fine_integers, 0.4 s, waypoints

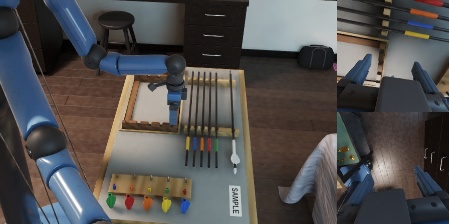R 450 -713 223, 0 0 -100, 0 -100 0, 94. L 543 122 142, 0 0 -100, 0 -100 0, 94. Base. Camera 626 -1285 1229, -6 79 -61, 100 9 1
45014,-71254,22308,31409,-6,2,9400,54324,12186,14182,31414,1,9,9400,0,0,0

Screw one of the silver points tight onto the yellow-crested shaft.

44955,-68260,21800,31413,-6,-10,5400,54756,13013,14078,31303,1410,118,5400,36,-12,-1
